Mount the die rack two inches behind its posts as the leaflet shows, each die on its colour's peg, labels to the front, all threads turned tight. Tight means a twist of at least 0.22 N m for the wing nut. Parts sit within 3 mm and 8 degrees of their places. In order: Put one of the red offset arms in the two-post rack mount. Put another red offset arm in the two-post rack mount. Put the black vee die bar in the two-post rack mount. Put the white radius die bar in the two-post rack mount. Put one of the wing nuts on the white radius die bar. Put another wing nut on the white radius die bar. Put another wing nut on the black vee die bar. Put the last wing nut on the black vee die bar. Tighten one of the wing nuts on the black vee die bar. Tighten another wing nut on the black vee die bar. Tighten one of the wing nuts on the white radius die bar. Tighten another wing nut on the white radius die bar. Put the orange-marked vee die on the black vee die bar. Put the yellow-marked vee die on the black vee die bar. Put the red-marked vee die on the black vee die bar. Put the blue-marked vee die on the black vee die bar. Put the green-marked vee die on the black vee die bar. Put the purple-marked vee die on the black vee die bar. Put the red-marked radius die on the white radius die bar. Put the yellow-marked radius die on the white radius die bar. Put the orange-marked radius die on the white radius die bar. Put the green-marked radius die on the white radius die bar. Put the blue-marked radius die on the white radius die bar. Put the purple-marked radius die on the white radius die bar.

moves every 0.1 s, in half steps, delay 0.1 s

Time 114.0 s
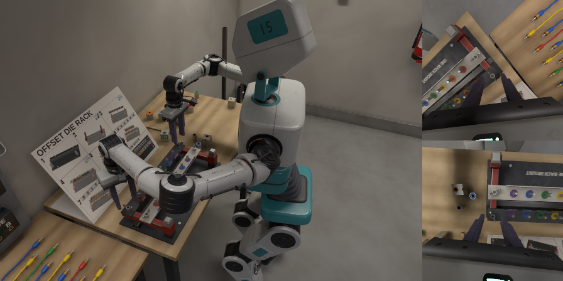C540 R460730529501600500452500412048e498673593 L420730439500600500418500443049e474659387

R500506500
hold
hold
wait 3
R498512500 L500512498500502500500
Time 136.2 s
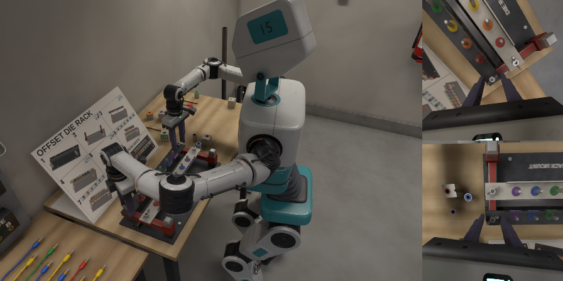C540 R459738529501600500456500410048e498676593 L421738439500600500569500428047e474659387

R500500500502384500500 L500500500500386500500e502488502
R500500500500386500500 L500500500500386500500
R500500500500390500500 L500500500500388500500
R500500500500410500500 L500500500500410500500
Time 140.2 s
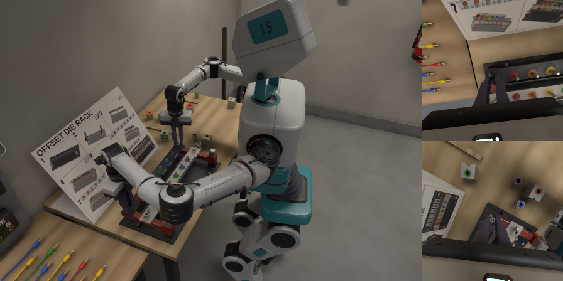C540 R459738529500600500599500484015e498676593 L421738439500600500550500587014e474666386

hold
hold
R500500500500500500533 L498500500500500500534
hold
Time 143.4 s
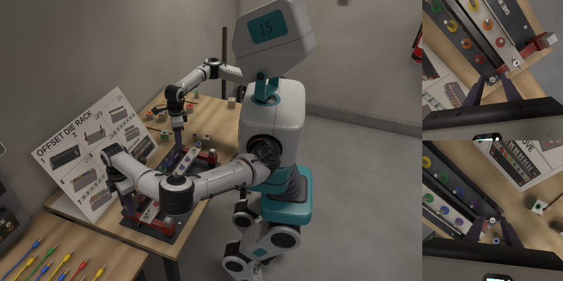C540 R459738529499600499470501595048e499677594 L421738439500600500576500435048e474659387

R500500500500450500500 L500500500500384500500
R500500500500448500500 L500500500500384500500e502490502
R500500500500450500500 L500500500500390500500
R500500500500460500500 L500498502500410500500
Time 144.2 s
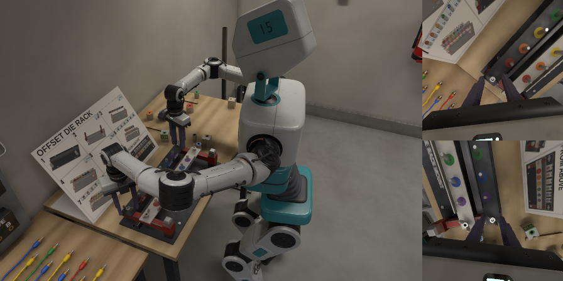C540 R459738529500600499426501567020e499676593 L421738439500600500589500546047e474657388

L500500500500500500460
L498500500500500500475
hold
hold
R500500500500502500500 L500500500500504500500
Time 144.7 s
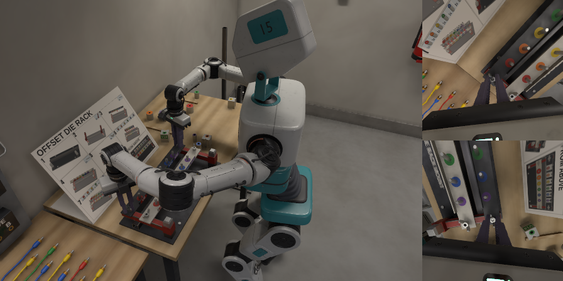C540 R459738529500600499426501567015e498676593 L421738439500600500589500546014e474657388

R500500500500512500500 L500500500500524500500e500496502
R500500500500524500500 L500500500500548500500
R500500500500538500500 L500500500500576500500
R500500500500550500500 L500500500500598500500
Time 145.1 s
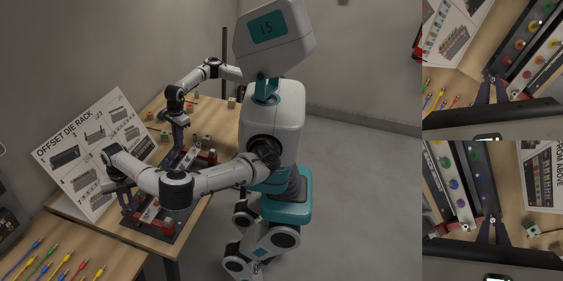C540 R459738529500600499435500576015e499676593 L421738439500600500598500521014e474657388

R500500500500554500500 L500500500500608500500
R500500500500554500500 L500500500500610500500e500504498
R500500500500554500500 L500500500500610500500
R500500500500554500500 L502500500500610500500
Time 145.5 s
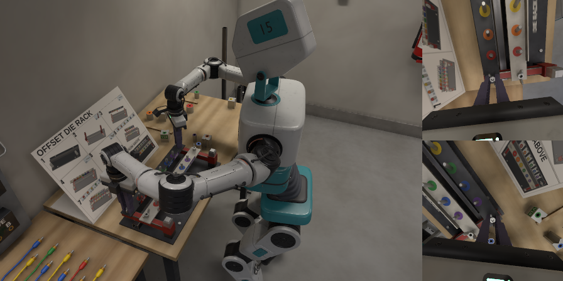C540 R459738529499600499471500596015e498676593 L420738439500600500582500442014e474659388

R500500500500554500500 L502500500500608500500
R500500500500554500500 L502500500500608500500e500504498
R500500500500554500500 L502500500500610500500
R500500500500554500500 L502500498500610500500
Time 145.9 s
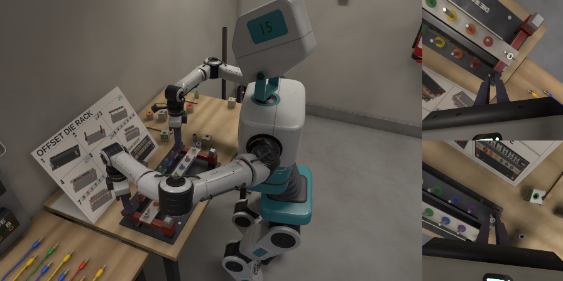C540 R459738529499600500508500600015e498676593 L420738439500600500522500403014e474660387

R500500500500554500500 L502500498500610500500
R500500500500554500500 L502500498500610500500e500500500
R500500500500556500500e502492500 L502500498500610500500
R500500500500554500500 L502500498498606500500
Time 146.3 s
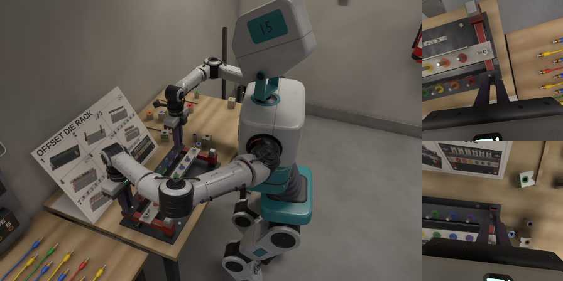C540 R459738529499600500552500586015e498676593 L420738439500600500433500425014e474661387

R500500500498544500500 L500500498498586500500
R500500500498532500500 L500500498498562500500
R500500500500520500500 L500500498500534500500
L500500498500514500500
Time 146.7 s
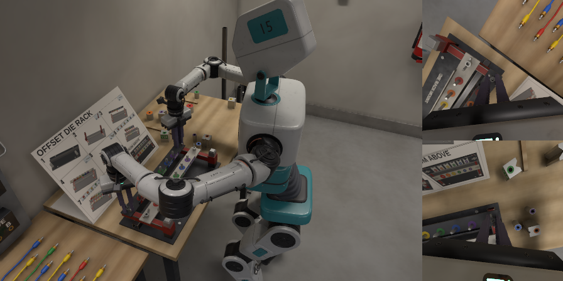C540 R459738529499600500573501568015e498675593 L420738439500600500404500472015e474662386

hold
hold
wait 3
R500500500500502500533 L500500498498502500533
hold
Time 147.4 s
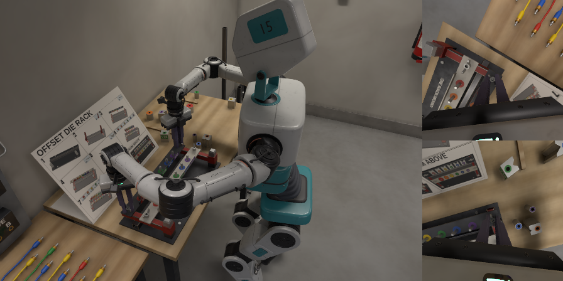C540 R459738529499600500574500567015e498675593 L420738439500600500403500475015e474663387

hold
hold
hold
hold
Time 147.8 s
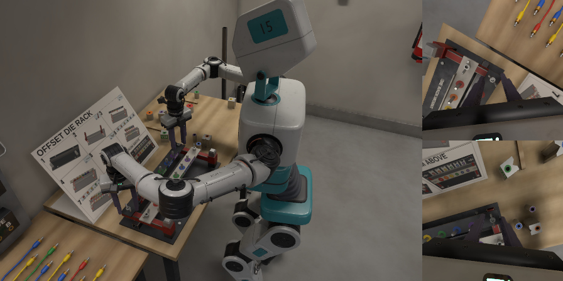C540 R459738529499600500575500566048e498675593 L421739439500600500403500476048e474662387

hold
hold
R500484500 L500486500
R500468500 L500470500
R502456498500496500500 L502456500502494500500
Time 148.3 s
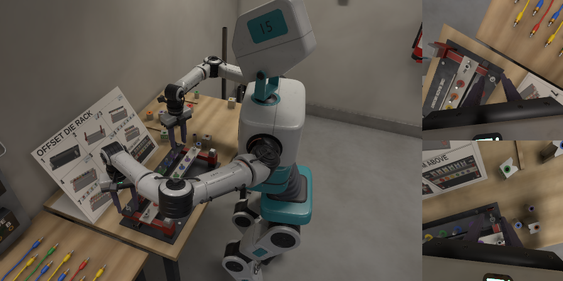C540 R459735529499600500575500566048e498674593 L420735439500600500403500476048e474661387

R505454497500488500500 L504454499500486500500
R509468495500470500500 L509468495500470500500
R515486492500452500500 L515486492500454500500
R522494489500438500500 L520494491500438500500
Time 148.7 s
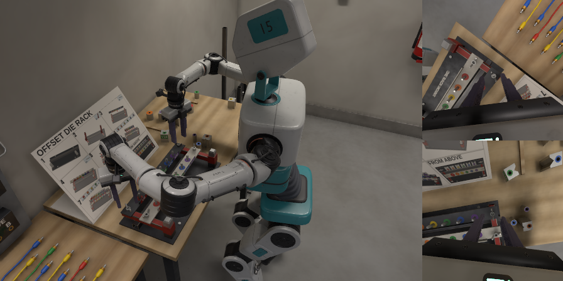C540 R461728528499600500558501581048e498671593 L423728438500600500411500455048e476659385

R524494488500428500500 L524494490500428500500
R526494490500424500500 L526494488500424498500e519492483
R526494488500422498500 L526494488500422498500e519490485
R526492488500422498500 L526492490500422500500
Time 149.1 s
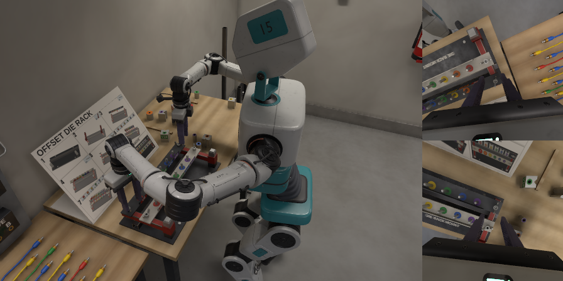C540 R467727525499600500504500600048e498671593 L428727436500600500450500413048e480658381

R524492488500422500500 L524492488500422500500
R526494488500422500500 L524494488500422500500
R526494488500424500500 L524494490500424498500
R524494488500426500500 L524494490500426498500e516494486
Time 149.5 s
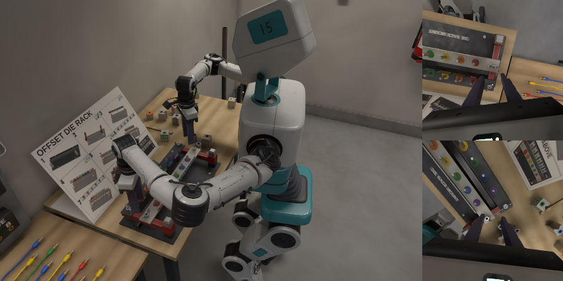C540 R473725523499600500447500585048e498672593 L434725433500600500508500400048e484658377

R524496490500428500500 L524496490500428500500
R520504491500442498500 L519504493500440500500
R515516492500458498500 L513516494500458498500
R507526497500476500500 L507526497500476498500
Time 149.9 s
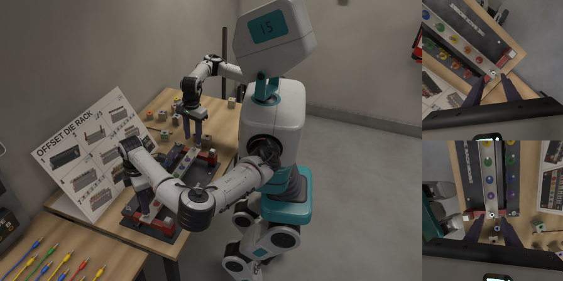C540 R477726520500600500415500553048e497673592 L438726431500600500551500414048e487659374

R502528498500490500500 L502528498498490500500
R500518500 L502518500
hold
hold
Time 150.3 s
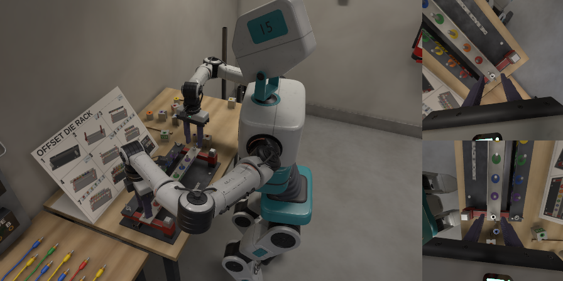C540 R478730520500600500413500549048e498675592 L438730431500600500554500416048e487660374

hold
R500500500
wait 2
R500514502 L500514500
R499528504500498500500 L500528500
R499534504 L500534500
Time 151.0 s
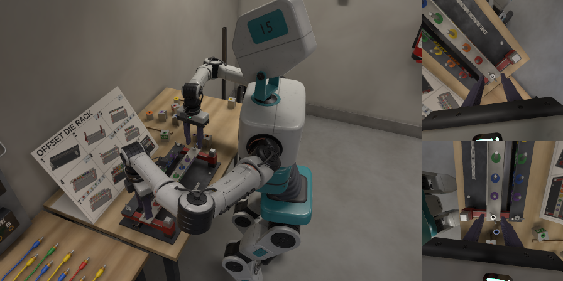C540 R478733521500600500413500549048e498677593 L438733431500600499554500416048e486661374

R498530502500500500460 L502530500502502500460
R500518500500500500460 L502518500500502500460
R500504500500500500460 L500506500500500500460
R500500500
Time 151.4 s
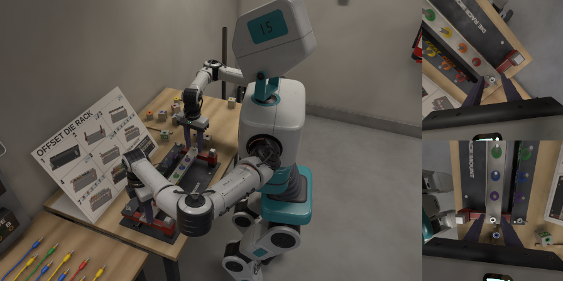C540 R477737521500600500413500549048e498679593 L438738431500600500554500416048e486662374

hold
R500500500500500500469 L500498500500500500472
hold
hold
R500500500500502500500 L500498500500504500500
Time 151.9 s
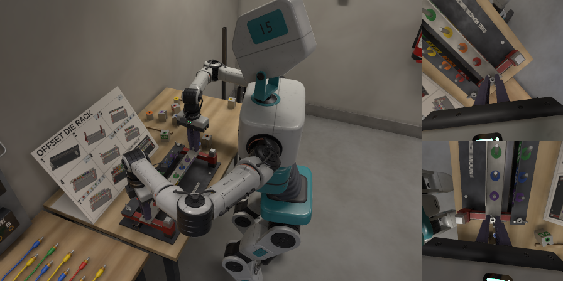C540 R477737521500600500413501549015e498679593 L438738431500600500554500416015e486662374

R500500500500514500500 L500498500500524500500
R500500500500530500500 L500498500500550500500e500496502
R500500500500548500500 L500498500500580500500
R500500500500560500500 L500498500500602500500
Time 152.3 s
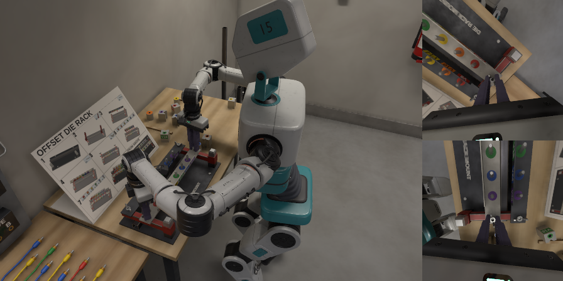C540 R477737521500600500419501558015e498679593 L438738431500600500536500407014e486662374

R500500500500566500500 L500498500500612500500
R500500500500566500500e502492502 L500498500500614500500e500498500
R500500500500566500500 L500498500500614500500
R500500500500566500500 L500498500500614500500
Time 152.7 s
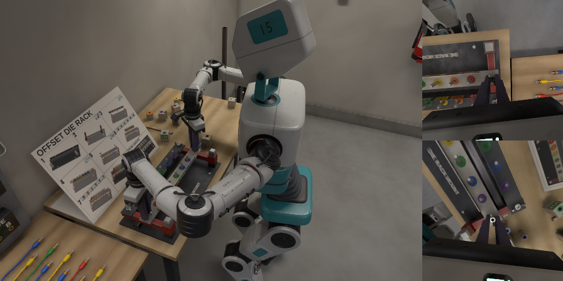C540 R477737521500600500456501590015e498679593 L438738431500600500456500410014e486663374

R500500500500568500500 L500498500500614500500
R500500500500568500500 L500500500500614500500e500500500
R500500502500566500500 L500500500500614500500
R500500502500566500500 L500500500500614500500
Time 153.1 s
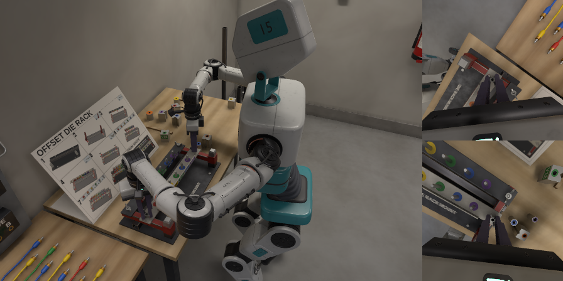C540 R477737521500600500512500599015e498678593 L438738431500600500401500487014e486664374

R500500502500566500500 L500500500500614500500
R500500502500566500500 L500500500500612500500e502498498
R500500502500568500500 L500500500500612500500
R500500502500568500500 L500500500500614500500
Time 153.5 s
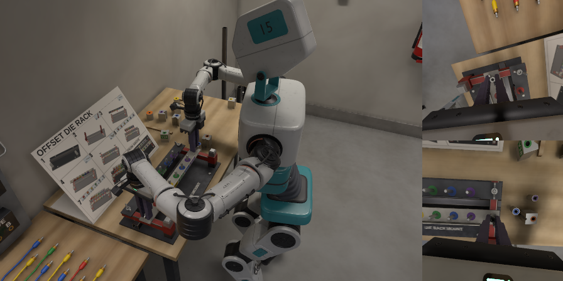C540 R477737521500600500554500584015e498678593 L438738431500600500420500559014e486664373

R500500502500566500500 L500500500500614500500
R500500502500566500500 L500500500500614500500e500500500
R500500502500568500500 L500500500500614500500
R500500502500564500500 L500500500500610500500
